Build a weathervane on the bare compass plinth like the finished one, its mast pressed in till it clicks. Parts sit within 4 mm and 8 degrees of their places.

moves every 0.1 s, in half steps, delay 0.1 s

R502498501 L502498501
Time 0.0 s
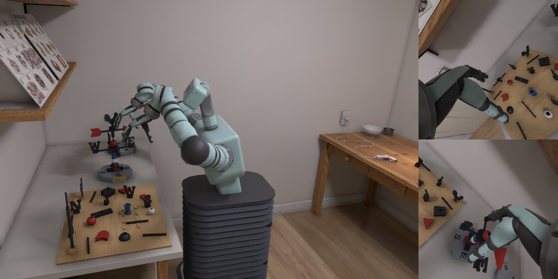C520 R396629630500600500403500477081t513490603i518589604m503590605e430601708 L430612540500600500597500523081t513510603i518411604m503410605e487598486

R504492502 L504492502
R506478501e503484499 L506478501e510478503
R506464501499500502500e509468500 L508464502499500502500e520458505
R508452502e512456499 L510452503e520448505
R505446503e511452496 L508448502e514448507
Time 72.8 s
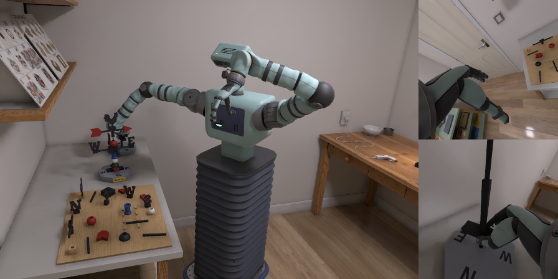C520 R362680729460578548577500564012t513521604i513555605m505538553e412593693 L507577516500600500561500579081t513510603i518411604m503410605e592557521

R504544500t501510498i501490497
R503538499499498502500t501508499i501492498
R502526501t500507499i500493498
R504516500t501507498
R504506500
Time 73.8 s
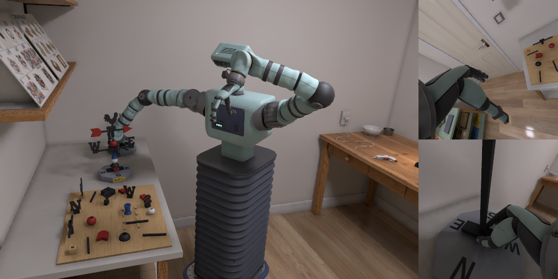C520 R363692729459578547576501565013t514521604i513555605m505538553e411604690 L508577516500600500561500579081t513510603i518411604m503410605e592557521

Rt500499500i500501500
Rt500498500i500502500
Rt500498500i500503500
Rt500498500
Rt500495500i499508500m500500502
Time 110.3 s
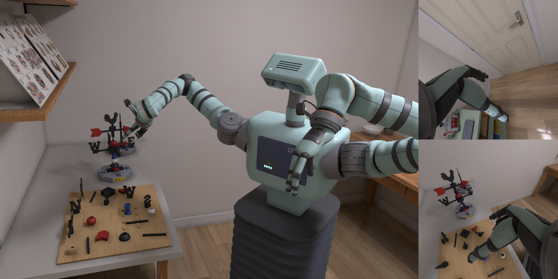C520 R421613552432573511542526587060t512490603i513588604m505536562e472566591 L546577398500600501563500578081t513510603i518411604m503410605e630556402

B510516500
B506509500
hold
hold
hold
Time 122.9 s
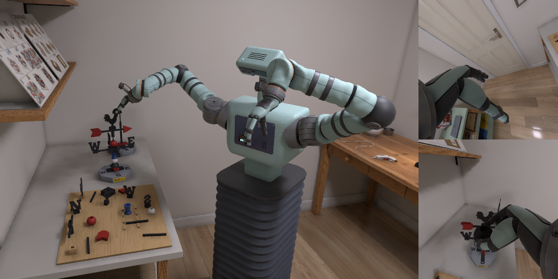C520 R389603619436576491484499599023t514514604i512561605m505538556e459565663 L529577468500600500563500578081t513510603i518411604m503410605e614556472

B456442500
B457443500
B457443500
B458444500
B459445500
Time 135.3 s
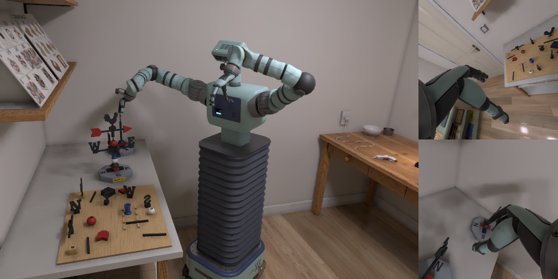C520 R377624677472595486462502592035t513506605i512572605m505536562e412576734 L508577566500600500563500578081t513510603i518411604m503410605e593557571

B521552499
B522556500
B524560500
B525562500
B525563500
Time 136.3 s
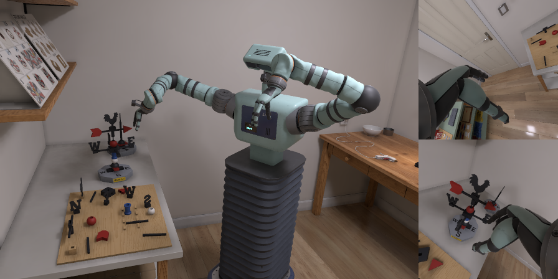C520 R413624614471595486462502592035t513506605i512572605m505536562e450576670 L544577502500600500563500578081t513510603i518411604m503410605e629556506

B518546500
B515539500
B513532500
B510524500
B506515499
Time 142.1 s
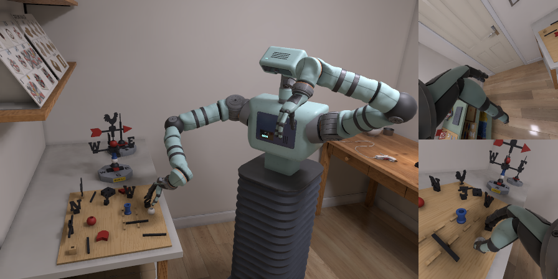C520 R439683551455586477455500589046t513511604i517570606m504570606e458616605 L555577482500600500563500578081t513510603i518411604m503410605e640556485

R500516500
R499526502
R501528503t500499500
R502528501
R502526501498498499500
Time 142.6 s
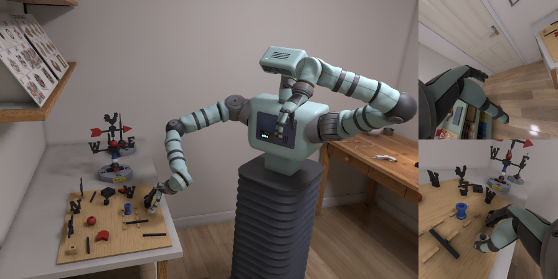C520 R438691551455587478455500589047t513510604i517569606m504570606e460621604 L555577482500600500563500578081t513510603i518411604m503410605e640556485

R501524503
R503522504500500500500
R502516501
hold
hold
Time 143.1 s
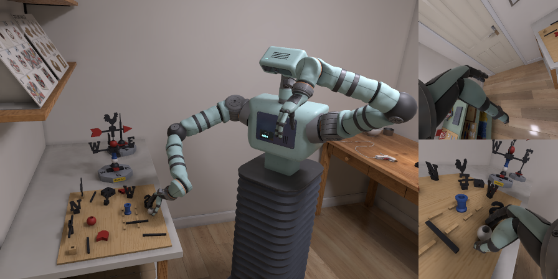C520 R438696551455587477454500589047t513510604i517569606m504570606e461624603 L555577482500600500563500578081t513510603i518411604m503410605e640556485

hold
Rt500505500i500496500m500495500
hold
Rt500505500i500495500m500495500
Rt500504500i500495500m500494500
Rt500504500i500494500m500494500
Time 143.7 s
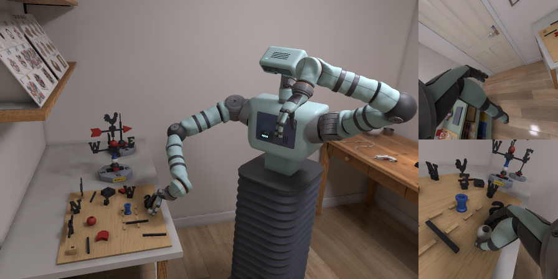C520 R439696551455587477454500589038t513514604i517565606m504564606e462624603 L555577482500600500563500578081t513510603i518411604m503410605e640556485

Rt500504500i501494500m500494500
Rt500504500i501493500m500494500
Rt500504500i500493500m500494500
Rt500499500i500493500m500499500
Rt500504499i500497499m500499499
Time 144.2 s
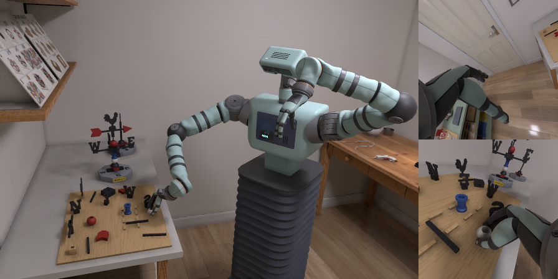C520 R439696551455587477454500589027t513517605i518557606m504557606e462624603 L555577482500600500563500578081t513510603i518411604m503410605e640556485

Rt500510498i500495498m500498498
Rt501515497i499494497m500496498
R501488503t501511498i499495498m500497499
R501470503i499494498m500496499
R500448504
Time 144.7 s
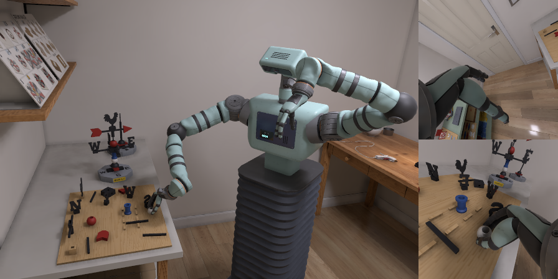C520 R439695551456587477454500589026t513518604i518556605m503557605e461623603 L555577482500600500563500578081t513510603i518411604m503410605e640556485

R496426507
R489412517498502499500t501512498i500493499
R484406528495506497500t501513497i500492498m500496499
R477406537493510496500t501515497i500491498m500495499
R469408547491512495500t501514497
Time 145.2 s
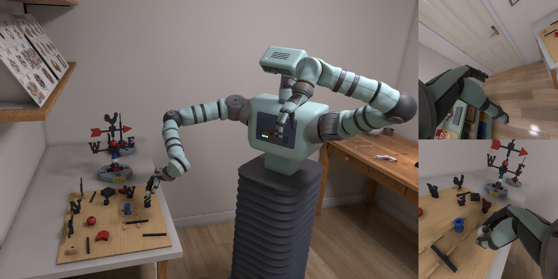C520 R436673555456586475457504590025t513519604i518556605m503556605e456610610 L555577482500600500563500578081t513510603i518411604m503410605e640556485

R465414556489514495500
R464420562489516495500
R465424565490518497500
R466426568490518497500
R469426570494518499500
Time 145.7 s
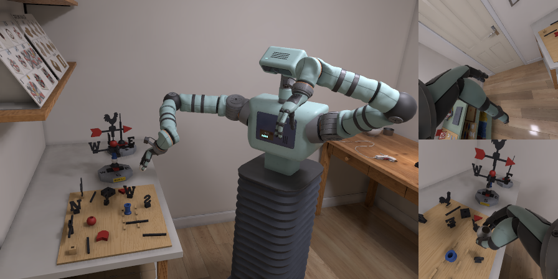C520 R426651572456585473470515594025t513519604i518556605m503556605e454594629 L555577482500600500563500578081t513510603i518411604m503410605e640556485

R471426571496520498500
R470426568498522499500
R467426566500522500500
R460428561504520502500
R457432554506520501500
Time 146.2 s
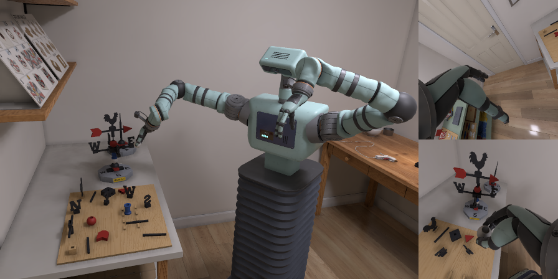C520 R417631591452585479489518598025t513519604i518556605m503556605e458581645 L555577482500600500563500578081t513510603i518411604m503410605e640556485

R460442543506516501500
R471458530506512501500
R484474519
R494488508502502501500
hold
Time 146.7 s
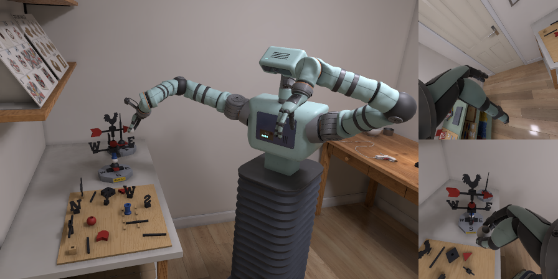C520 R408620600450586488500513599025t513519604i518556605m503556605e460577648 L555577482500600500563500578081t513510603i518411604m503410605e640556485

hold
hold
B498496500
B493490500
B488483500
B483477500
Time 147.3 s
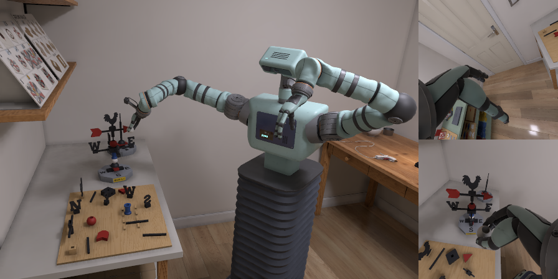C520 R408620601450586489500513599025t513519604i518556605m503556605e459577650 L555578483500600501563499578081t513510603i518411604m503410605e639556487

B479470500
B475464500
B471459500
B467455500
B465451500
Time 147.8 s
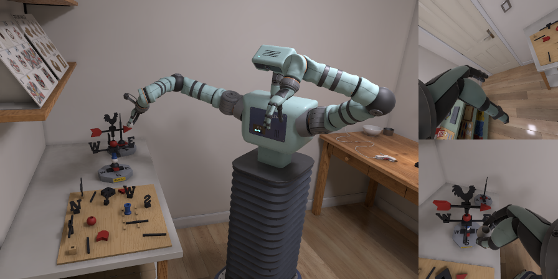C520 R402620622450586489500513599025t513519604i518556605m503556605e454577671 L549577504500600500563500578081t513510603i518411604m503410605e634556508

B463448500
B461445500
B460444500
B460443500
B461444500
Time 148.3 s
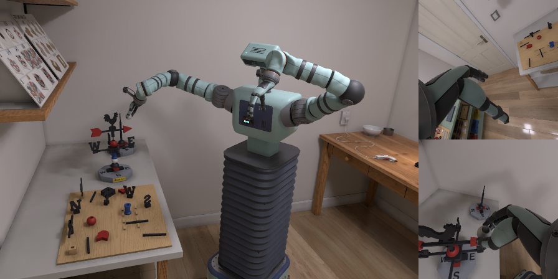C520 R393620657450586489500513599025t513519604i518556605m503556605e444577705 L540577539500600500563500578081t513510603i518411604m503410605e624556542

B461445500
B463447500
Rt500514497m501495498 B465450500
B467454500
B470459500
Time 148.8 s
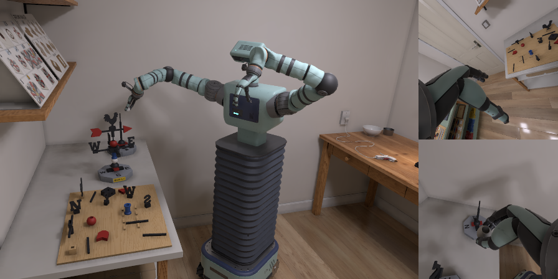C520 R381621695450586488500513599025t513519604i518556605m503556605e433578746 L528577578500600500563500578081t513510603i518411604m503410605e613557583

B474464500
B478469500
B483475500
B488482500
B492489500
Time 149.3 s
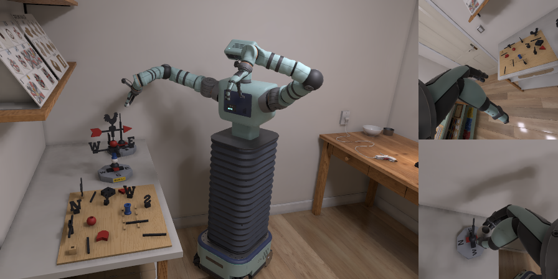C520 R376621715450586488500513599025t512519604i518556605m504556605e428578762 L523577597500600500563500578081t513510603i518411604m503410605e608557600

hold
hold
hold
hold
hold
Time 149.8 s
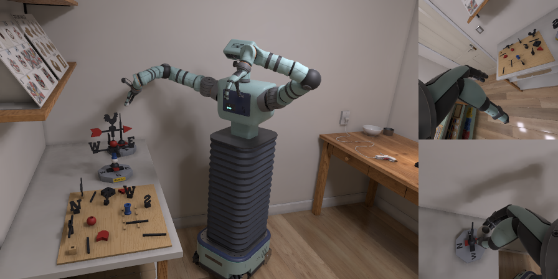C520 R376620717450586489500513599025t512519604i518556605m504556605e427578765 L523577599500600501563500578081t513510603i518411604m503410605e607556603

hold
R491488513502502501500
R481480520504506500500
R465478529504510500500
R452486541507514499500
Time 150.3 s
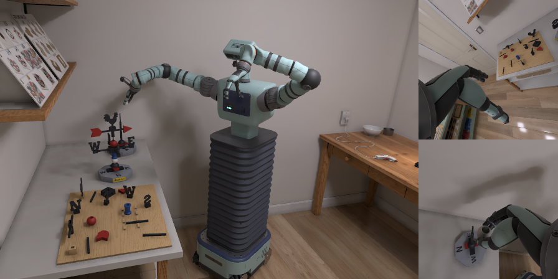C520 R373619720450586491502512599025t512519604i518556605m504556605e427577765 L522577600500600500563500578081t513510603i518411604m503410605e607556603

R452516541511516501500
R460548534511514501500
R476560521509510500500t502514496
R492554512507508499500
R500542504506506501500
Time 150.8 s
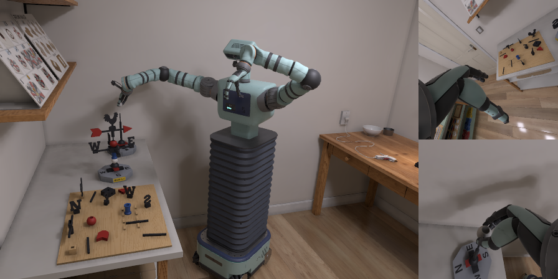C520 R362626729451587504514503599025t512519604i518556605m504556605e425582762 L522577600500600500563500578081t513510603i518411604m503410605e607556603

R504530502504504502500
R504514500
hold
R503496499500500500500
hold
R502498501
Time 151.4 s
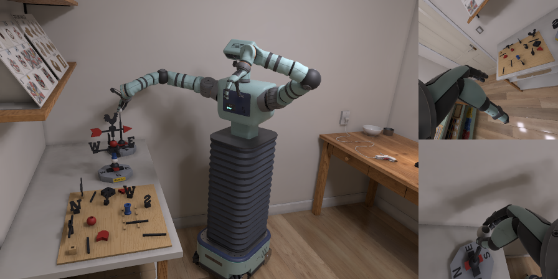C520 R361634730451587509518501598025t513519604i518556605m504556605e424585760 L522577600500600500563500578081t513510603i518411604m503410605e607556603

R504506500505500498500
R506518496510500498500
R504532496507500499500
R503544499
R504544502
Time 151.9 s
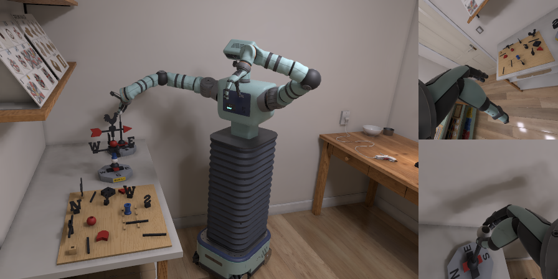C520 R362639729452587513518496598025t513519604i518556605m504556605e423588757 L522577600500600500563500578081t513510603i518411604m503410605e607556603

R504536502
R504524502
R502512501
R502506501
hold
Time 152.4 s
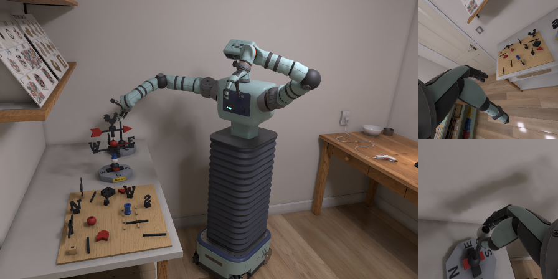C520 R362648730452587513518496598025t513519604i518556605m504556605e422592756 L522577600500600500563500578081t513510603i518411604m503410605e607556603

R503498499
hold
R504498500
hold
R504498502
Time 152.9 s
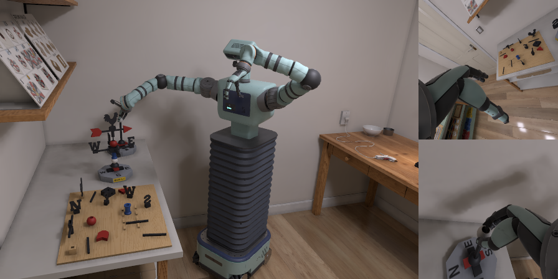C520 R362649729452587513518496598025t513519604i518556605m504556605e422593756 L522577600500600500563500578081t513510603i518411604m503410605e607556603

R503498504
R501496503
R500496500
R503498499
hold
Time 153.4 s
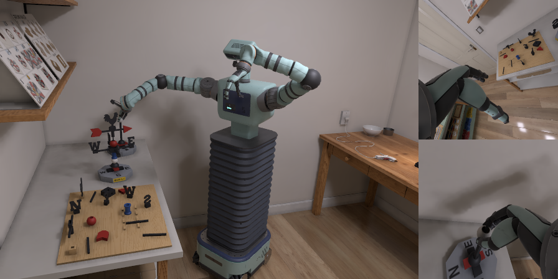C520 R361649730452587513518496598025t513519604i518556605m504556605e422593756 L522577600500600500563500578081t513510603i518411604m503410605e607556603

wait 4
R504496500
hold
R504496502
hold
hold
R502514501
R502534501498500499500
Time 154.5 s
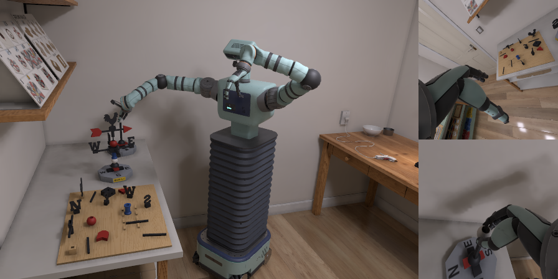C520 R362649730452587513518496598025t513519604i518556605m504556605e422593756 L522577600500600500563500578081t513510603i518411604m503410605e607556603

R504544502
R504548502497500501500
R502552501496500500500
R502552501
R504550502496500500500
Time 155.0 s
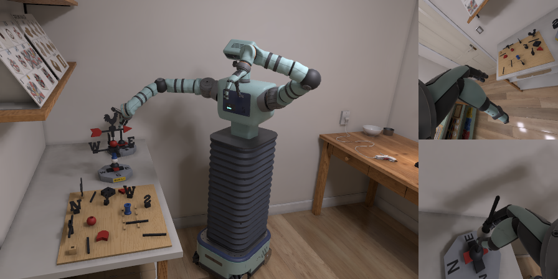C520 R362664730452587511518498598025t513519604i518556605m504556605e422601753 L522577600500600500563500578081t513510603i518411604m503410605e607556603

R504548502
R502546501
R502540501497500501500
R504528502
R502516501
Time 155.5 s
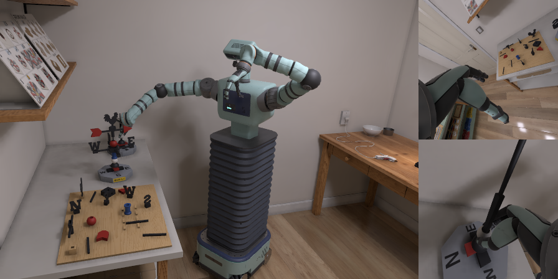C520 R362677730452587509518500598025t513519604i518556605m504556605e422607751 L522577600500600500563500578081t513510603i518411604m503410605e607556603

R503506499
hold
hold
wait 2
Rt501507499i500495499m500497499
Rt501500500i500499500m500499500
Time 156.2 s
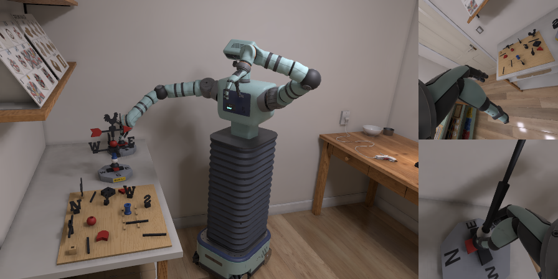C520 R362679730452587509518500598025t513519604i518556605m504556605e422608751 L522577600500600500563500578081t513510603i518411604m503410605e607556603

Rt500499500i500501500m500501500
Rt500499500i500502500m500502500
Rt499499500i500503500m500503500
Rt500498500i500503500m500503500
Rt499492500i500510500m500510500
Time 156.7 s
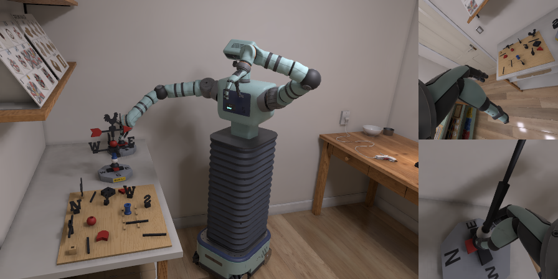C520 R362679730452587509518500598031t513516604i518559606m504559605e422608751 L522577600500600500563500578081t513510603i518411604m503410605e607556603

R504496502i500510500m500510500
Rt499495500
hold
Ri499501500
hold
R509488500
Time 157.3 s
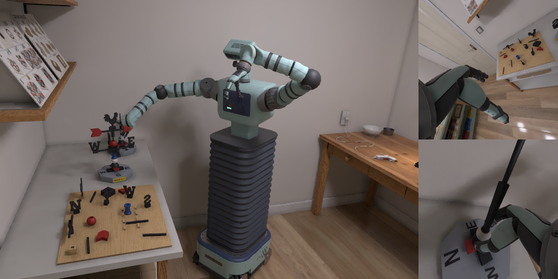C520 R362679730452587509518500598047t512509604i518569606m504569605e422608751 L522577600500600500563500578081t513510603i518411604m503410605e607556603

R521476497
R536464491
R550458485
R551452470
R537448449e496470478
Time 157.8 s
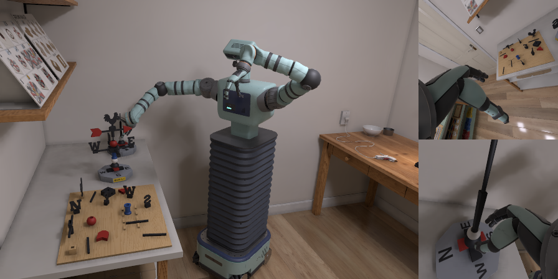C520 R370672727452587508518501598047t512509604i517569606m504569605e422601755 L522577600500600500563500578081t513510603i518411604m503410605e607556603

R527444433
R524442425501500498500
R525440423
R527436424
R528432427496498503500
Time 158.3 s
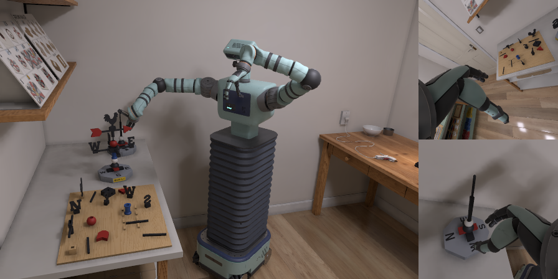C520 R376658710452588508518500598047t512509604i517569606m504569605e421596745 L522577600500600500563500578081t513510603i518411604m503410605e607556603

R527426433492496507500
R531420439487492512500
R536420442483486516500
R545430442479482519500
R558442442478482518500
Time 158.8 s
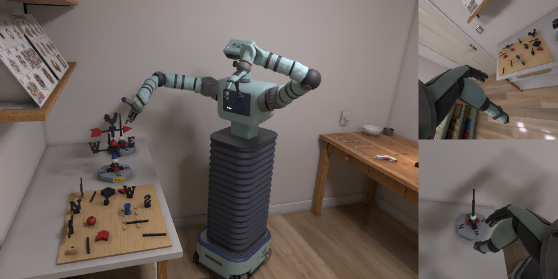C520 R385636689443582494509513599047t512509604i517569606m504569605e422583737 L523577600500600500563500578081t513510603i518411604m503410605e607556603

R568460440481480515500
R573484436486478511500
R571506431489476508500
R567524429494476504500
R564542436500476500500
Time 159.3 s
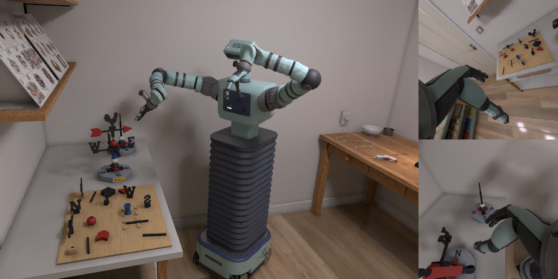C520 R402631672438573472488526596047t512509604i517569606m504569605e423580731 L523577600500600500563500578081t513510603i518411604m503410605e607556603

R560558448505476498500
R551570461511476496500
R539576471516478495500
R527570482517482497500e510560462
R516552490513488497500e507550481
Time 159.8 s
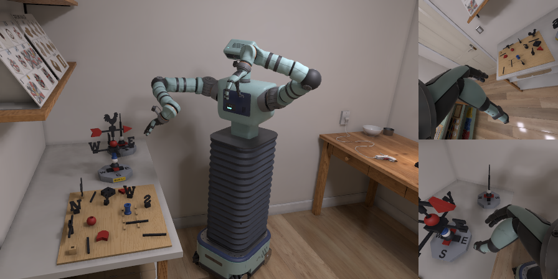C520 R417650657447577466466518593047t512509604i517569606m504569605e425595714 L523577600500600500563500578081t513510603i518411604m503410605e607556603

R509530496508492497500
R504510500
hold
hold
R501496503
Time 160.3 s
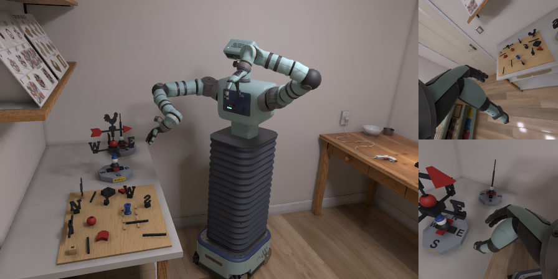C520 R419656656449580467462513592047t512509604i517569606m504569605e426599713 L523577600500600500563500578081t513510603i518411604m503410605e607556603

B502501500
B507505500
B515511500
B523516501
B530521501
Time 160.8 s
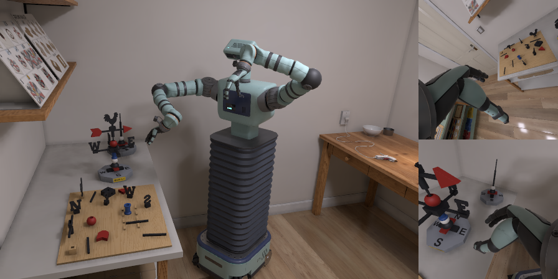C520 R418656650449580467462514591047t512509604i517569606m504569605e426599705 L522576594500600500563500578081t513510603i518411604m503410605e607556596

B536526501
B542530501
B547533501
B551535501
R502496501 B553537501
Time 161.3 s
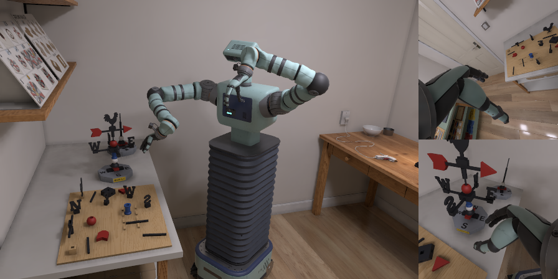C520 R416656619449580467462514591047t512509604i517569606m504569605e424599676 L521577563500600500563500578081t513510603i518411604m503410605e605556567

B555539501
B556540501
B555539502
B553537502
B550535501
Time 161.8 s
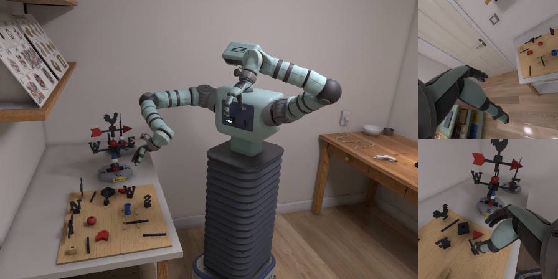C520 R415656581450580467461513591047t512509604i517569606m504569605e421598638 L519577525500600501562500578081t513510603i518411604m503410605e604556530

B545532501
B540528501
B535524501
B529520500
B521515500
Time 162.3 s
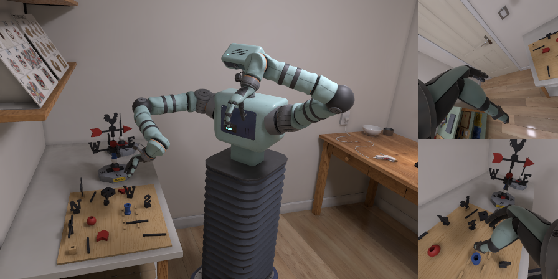C520 R413656556450580467461513591047t512509604i517569606m504569605e420598616 L518577501500600500562500579081t513510603i518411604m503410605e603556509

B513510500
hold
hold
hold
hold
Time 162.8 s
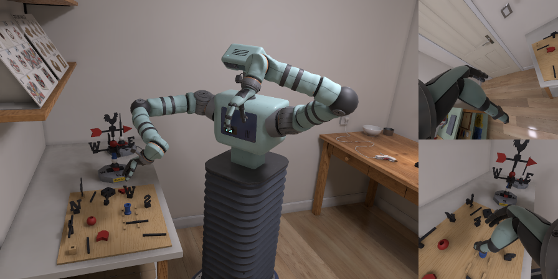C520 R413656552450580466461514591047t512509604i517569606m504569605e419598608 L518577497500600500562500578081t513510603i518411604m503410605e602556501

hold
hold
hold
hold
hold
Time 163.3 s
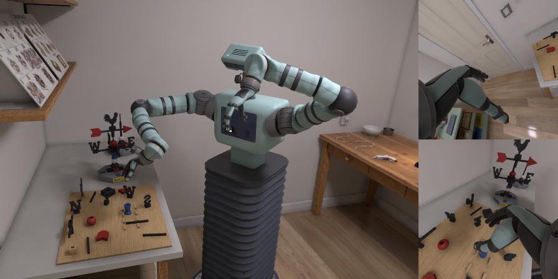C520 R413656551450580467461513591047t512509604i517569606m504569605e420598608 L518577496500600500562500579081t513510603i518411604m503410605e602556501

hold
R502512501504498500500t500502500i500499500m500499500
R503530499509496500500t500504500
R504550497514492498500t501509499i500496499m500497499
R503564499517490497500t500501500i500499500m500499500
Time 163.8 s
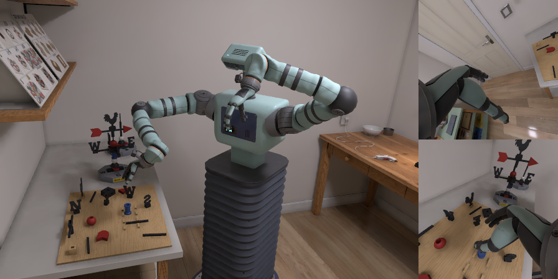C520 R413663551451582471458507590042t513513604i517568606m504568605e421603606 L518577496500600500562500579081t513510603i518411604m503410605e602556501

R504568502514492498500t500498500
R503566504511496501500
R501556503504498500500
R501544503
R501534503
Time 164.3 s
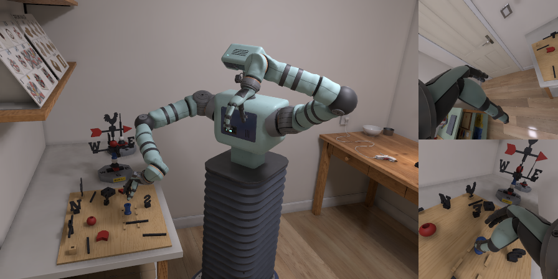C520 R413679551453585476455500589044t513511604i517568606m504568605e424614604 L518577496500600500562500578081t513510603i518411604m503410605e602556501

R499526502
R501512503500500500500
R501502503
hold
R501496503
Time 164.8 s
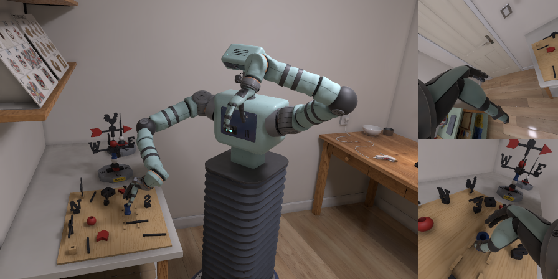C520 R413685551453585476455500589044t513511604i517568606m504568605e426619604 L518577496500600500562500579081t513510603i518411604m503410605e602556501

R501498503
R502510501
R502522501
R502526501
R501528503
R501526503
